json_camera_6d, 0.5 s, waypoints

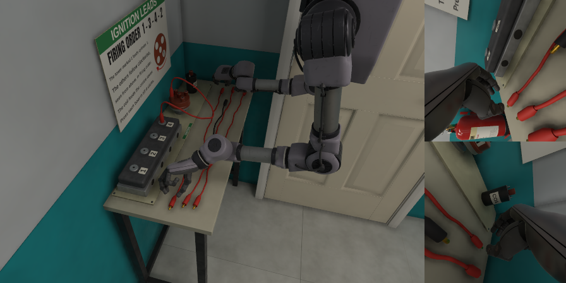R 50 -296 1483, 4 19 98, -94 -32 10, 28, tips 15 25 124, 22 68 125, 5 68 125, -11 40 66, -27 38 59. L -132 168 980, -29 94 17, 95 31 -11, 28, tips 15 -25 124, 22 -69 125, 5 -68 125, -11 -40 66, -27 -38 59. Base. Camera 1647, 1 -74 -68
{"right": {"position": [0.050, -0.296, 1.483], "rotation": [-0.330, 0.929, -0.168, -0.943, -0.317, 0.101], "gripper": 0.028, "thumb": [0.015, 0.025, 0.124], "index": [0.022, 0.068, 0.125], "middle": [0.005, 0.068, 0.125], "ring": [-0.011, 0.040, 0.066], "little": [-0.027, 0.038, 0.059]}, "left": {"position": [-0.132, 0.168, 0.980], "rotation": [0.154, -0.132, 0.979, 0.946, 0.306, -0.107], "gripper": 0.028, "thumb": [0.015, -0.025, 0.124], "index": [0.022, -0.069, 0.125], "middle": [0.005, -0.068, 0.125], "ring": [-0.011, -0.040, 0.066], "little": [-0.027, -0.038, 0.059]}, "base": [0.000, 0.000, 0.000]}

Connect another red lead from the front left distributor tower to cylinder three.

{"right": {"position": [0.049, -0.266, 1.514], "rotation": [-0.317, 0.932, -0.173, -0.948, -0.306, 0.090], "gripper": 0.028, "thumb": [0.015, 0.025, 0.124], "index": [0.022, 0.069, 0.125], "middle": [0.005, 0.068, 0.125], "ring": [-0.011, 0.040, 0.066], "little": [-0.027, 0.038, 0.059]}, "left": {"position": [-0.136, 0.199, 1.010], "rotation": [0.121, -0.126, 0.985, 0.953, 0.293, -0.080], "gripper": 0.029, "thumb": [0.015, -0.025, 0.124], "index": [0.022, -0.069, 0.125], "middle": [0.005, -0.068, 0.125], "ring": [-0.011, -0.040, 0.066], "little": [-0.027, -0.038, 0.058]}, "base": [0.000, 0.000, 0.000]}
